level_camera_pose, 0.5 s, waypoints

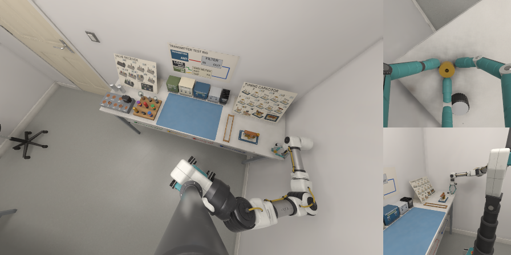R 709 1094 204, -1 100 0, -17 0 98, 28, tips 0 -20 199, 18 10 199, -17 10 199. Base. Camera 1105, -1 93 36, 100 1 0
R677774301499600500483500598028t500500500i500500500m500500500 B500500500

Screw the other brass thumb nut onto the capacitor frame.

R677774301499600500483500598007t500507498i492496498m508495499
